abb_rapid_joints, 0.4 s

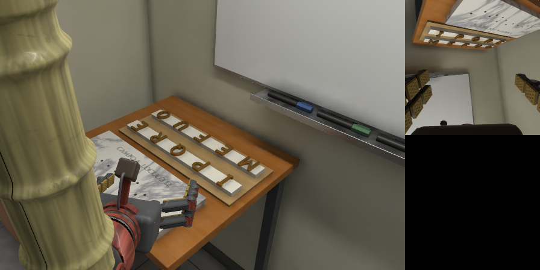R joints 73 29 38 110 85 68 6, 384 -284 213, 86 34 -38, -34 94 6, 132. Torso joints 318. Camera 16 -576 633, 73 38 -56, 48 -88 2
MoveAbsJ [73.1,29.2,38.2,110.1,84.6,67.7,6.4], vmax, fine, tool0;
g_MoveTo 132.0;
Set_torso [317.8];

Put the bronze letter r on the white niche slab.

MoveAbsJ [56.3,30.4,32.8,107.3,71.8,59.0,20.8], vmax, fine, tool0;
